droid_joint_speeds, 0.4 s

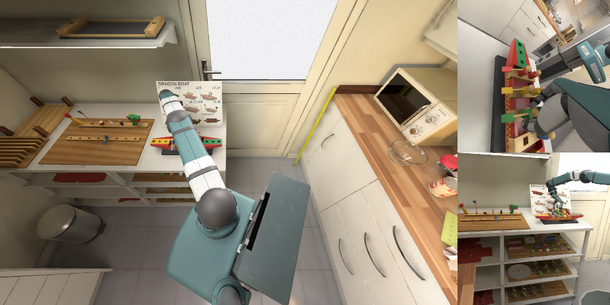R joints 39 81 32 103 158, 507 -362 916, 13 18 -97, -93 37 -5, 15, tips 15 26 124, 16 68 125, 7 44 69. Torso joints 730. Base. Head -65 55. Camera -29 107 1670, 24 -52 -82, -91 -42 0

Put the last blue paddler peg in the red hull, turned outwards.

[0.02, -0.32, 0.34, -0.02, 0.00, 0.85, 0.000, 0.000, 0.000, 0.000, 0.000, 0.000, 0.000, 0.000, 0.003, 0.000, 0.000, 0.000, 0.000, 0.00, 0.00]
